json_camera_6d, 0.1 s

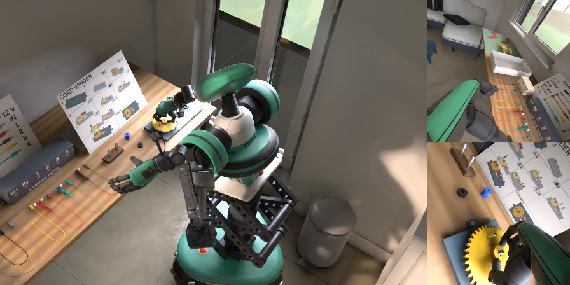R -233 -98 2268, -8 60 79, -99 -12 0, 12, tips 17 28 107, 18 64 108, 6 45 62, -10 43 56, -22 42 51. L -313 97 1633, -72 -3 69, 51 -69 51, 96, tips 15 12 123, 21 -106 124, 4 -106 125, -13 -107 122, -28 -104 102. Base. Camera 1613, 8 -69 -72
{"right": {"position": [-0.233, -0.098, 2.268], "rotation": [-0.091, 0.788, -0.609, -0.993, -0.119, -0.004], "gripper": 0.012, "thumb": [0.017, 0.028, 0.107], "index": [0.018, 0.064, 0.108], "middle": [0.006, 0.045, 0.062], "ring": [-0.010, 0.043, 0.056], "little": [-0.022, 0.042, 0.051]}, "left": {"position": [-0.313, 0.097, 1.633], "rotation": [-0.462, -0.724, -0.512, 0.515, -0.689, 0.510], "gripper": 0.096, "thumb": [0.015, 0.012, 0.123], "index": [0.021, -0.106, 0.124], "middle": [0.004, -0.106, 0.125], "ring": [-0.013, -0.107, 0.122], "little": [-0.028, -0.104, 0.102]}, "base": [0.000, 0.000, 0.000]}

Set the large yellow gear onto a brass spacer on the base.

{"right": {"position": [-0.234, -0.096, 2.270], "rotation": [-0.092, 0.788, -0.609, -0.993, -0.119, -0.004], "gripper": 0.000, "thumb": [0.018, 0.036, 0.103], "index": [0.020, 0.053, 0.104], "middle": [0.006, 0.045, 0.062], "ring": [-0.010, 0.043, 0.056], "little": [-0.021, 0.041, 0.052]}, "left": {"position": [-0.313, 0.097, 1.633], "rotation": [-0.462, -0.724, -0.513, 0.514, -0.689, 0.510], "gripper": 0.096, "thumb": [0.015, 0.012, 0.123], "index": [0.021, -0.106, 0.124], "middle": [0.004, -0.106, 0.125], "ring": [-0.013, -0.107, 0.122], "little": [-0.028, -0.104, 0.102]}, "base": [0.000, 0.000, 0.000]}
